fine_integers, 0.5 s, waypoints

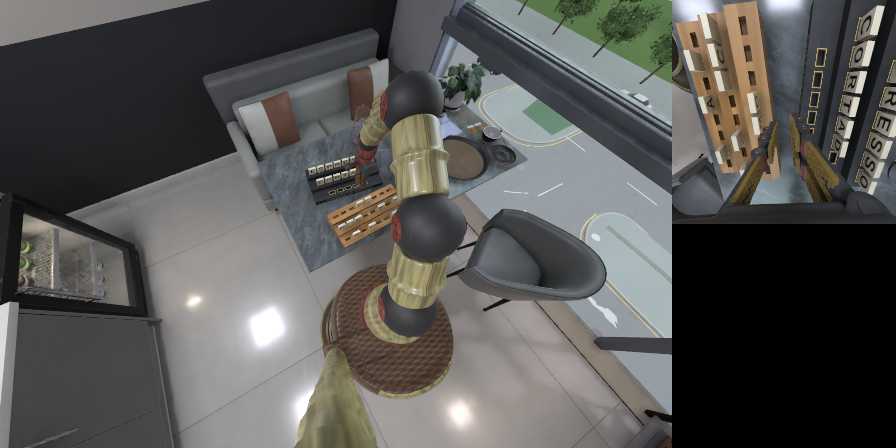R 602 -143 134, 0 0 -100, 99 14 0, 19. Base. Camera 38 170 1017, 41 -14 -90, -31 -95 0
60222,-14264,13449,20504,23724,-18,1905,0,0,0

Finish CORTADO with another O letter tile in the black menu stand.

54136,-11640,12649,19899,24332,-78,1906,24,-2,-1
